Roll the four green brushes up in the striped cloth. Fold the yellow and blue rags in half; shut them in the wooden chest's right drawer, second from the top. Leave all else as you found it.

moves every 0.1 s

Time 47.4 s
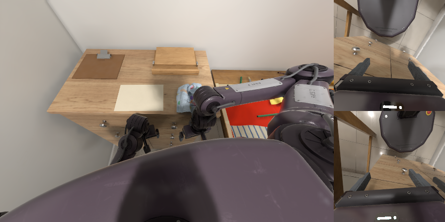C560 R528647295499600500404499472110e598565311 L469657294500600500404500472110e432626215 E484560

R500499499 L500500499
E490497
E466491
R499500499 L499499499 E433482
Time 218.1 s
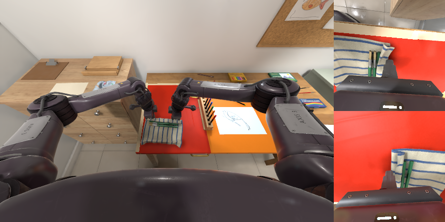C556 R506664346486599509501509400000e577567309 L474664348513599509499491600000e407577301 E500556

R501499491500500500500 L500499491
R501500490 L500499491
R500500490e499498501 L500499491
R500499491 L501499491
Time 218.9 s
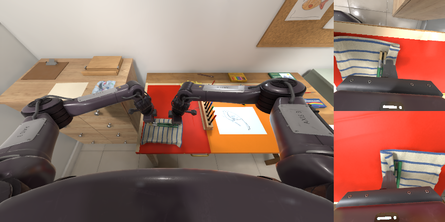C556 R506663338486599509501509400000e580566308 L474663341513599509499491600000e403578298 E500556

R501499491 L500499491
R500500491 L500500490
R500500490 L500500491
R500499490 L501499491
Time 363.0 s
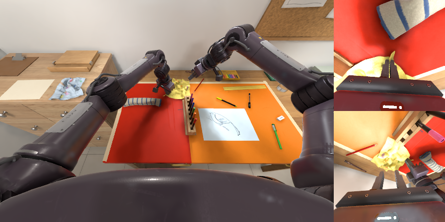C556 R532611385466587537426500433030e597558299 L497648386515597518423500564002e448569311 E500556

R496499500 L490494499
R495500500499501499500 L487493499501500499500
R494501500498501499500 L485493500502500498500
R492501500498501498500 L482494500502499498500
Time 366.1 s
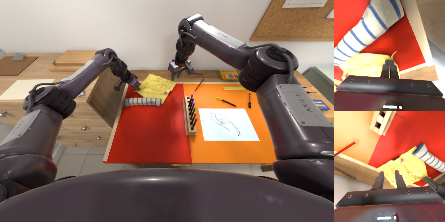C556 R509618388486597520418500443030e559548313 L447643391521594526423500564002e408572303 E500556

hold
L502499499
hold
hold
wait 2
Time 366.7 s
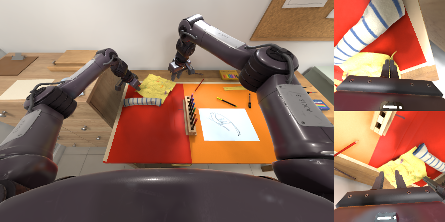C556 R509618388486597520418500443030e560548313 L448643391521594526423500564002e408572303 E500556

R495505496500499500500
R489512493e490501501
R482519491500499500500e487499500
R478524489500498500500e483505501 Le504501503
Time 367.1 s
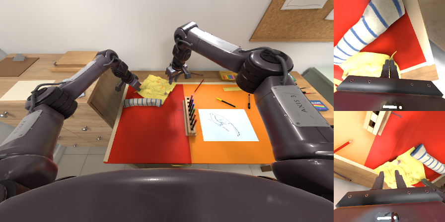C556 R504624386486597520419500442030e557549313 L448644392521594526423500564002e408572303 E500556

R476527489e481513501
R476525490500498500500
R481525490
R486522492
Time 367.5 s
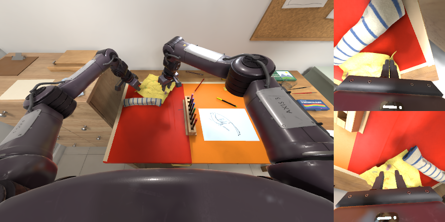C556 R494635382486597519420500439030e551554314 L448644391521594526423500564002e409571303 E500556

R492519495
R497516497
R500515497
R500514498
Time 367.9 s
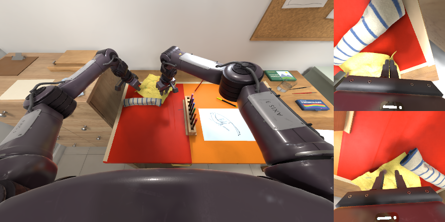C556 R491643381486597519420500439030e548558313 L448644391521594526423500564002e409571303 E500556

R500512498
R500508498
R501503498
hold
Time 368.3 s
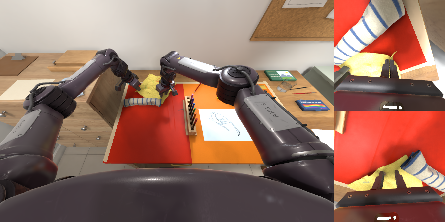C556 R490647381486597519420500439030e547561313 L448644391521594526423500564002e409571303 E500556

hold
hold
hold
R501500499
hold
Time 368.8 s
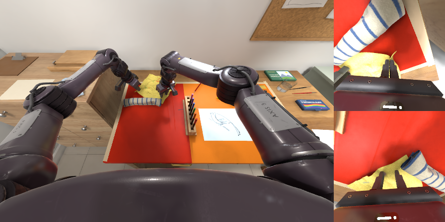C556 R490648381486597519420500440030e547561313 L448644391521594526423500564002e408571303 E500556

R501500498
R501500498
R502501498
R502501501
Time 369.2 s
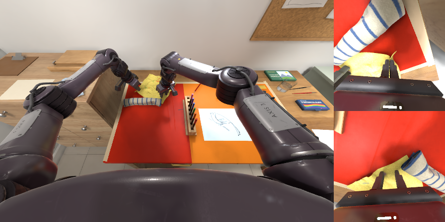C556 R490648382486597519420500440030e547561313 L448644391521594526423500564002e409571303 E500556

R503501504
R503502506
R503502506
R503501506
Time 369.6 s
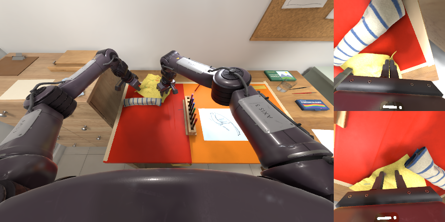C556 R491648385486597519420500439030e543561313 L448644392521594526423500564002e409571304 E500556

R503501506
R504501506
R504501505
R504501505
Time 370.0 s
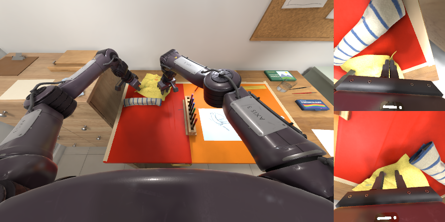C556 R492648389486597519420500440030e536562311 L448644392521594526423500564002e409571304 E500556

R503501505
R503501505
R503500505
R504500504
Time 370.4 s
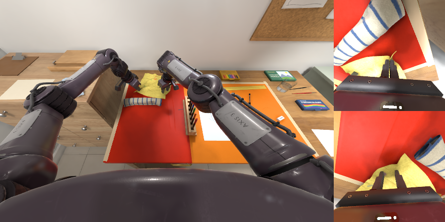C556 R493648393486597519420500439030e526564308 L448644392521594526423500564002e409571304 E500556

R504500503
R503500500
hold
hold
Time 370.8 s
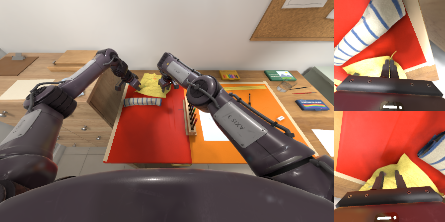C556 R493648394486597519420500440030e526565308 L448643392521594526423500564002e409571304 E500556

hold
hold
R502497495
R501495495e505494503
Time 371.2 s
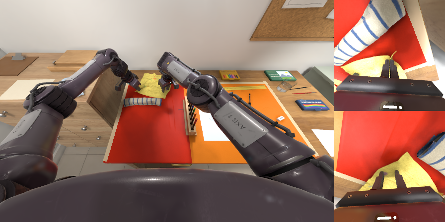C556 R493648394486597519420500440030e526565307 L448644391521594526423500564002e409571303 E500556

R501492494499500500500e507490504
R501489491e506490505
R501491489499500499500e506491503
R499493486e509492504
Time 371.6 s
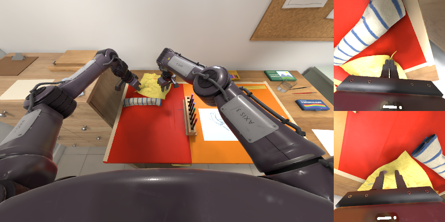C556 R492645391487598517421500439030e530559310 L448644391521594526423500564002e409571303 E500556

R497496483
R496498482
R496501484
R497503488
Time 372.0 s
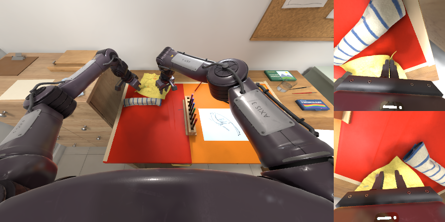C556 R490644385487598517420500439030e538555312 L448643391521594526423500564002e408571303 E500556

R498506492
R499507495
R500506497
R501505497
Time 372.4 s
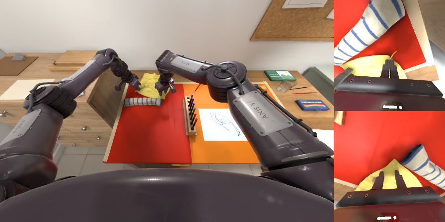C556 R489647384487598517420500439030e538557312 L448644391521594526423500564002e409571303 E500556

hold
hold
hold
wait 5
R502501497
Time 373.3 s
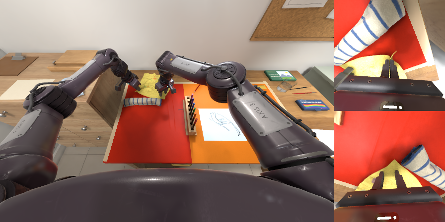C556 R489648384487598517420500439030e538557312 L448644391521594526423500564002e409571303 E500556

R502502497
R502502498
R502503498
hold
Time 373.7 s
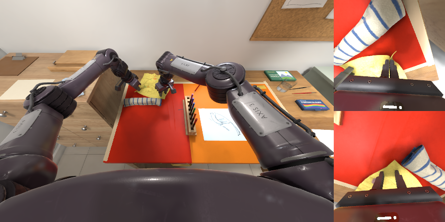C556 R489648385487598517421500439030e538558312 L448643392521594526423500564002e409571304 E500556

R502503497500500500493
hold
hold
hold
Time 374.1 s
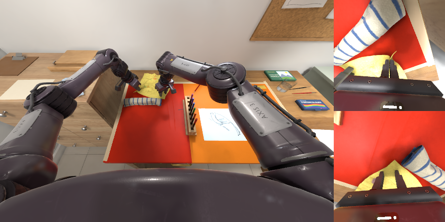C556 R489648385487598517421500439025e538558312 L448644392521594526423500564002e409571304 E500556

R502502497
hold
R502502497499500500495
hold
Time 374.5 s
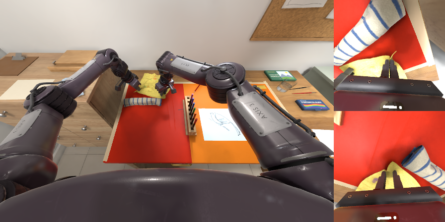C556 R489648385487598517421500439019e538558312 L448644392521594526423500564002e409571304 E500556

R501503497
hold
R501502497500500500495
hold
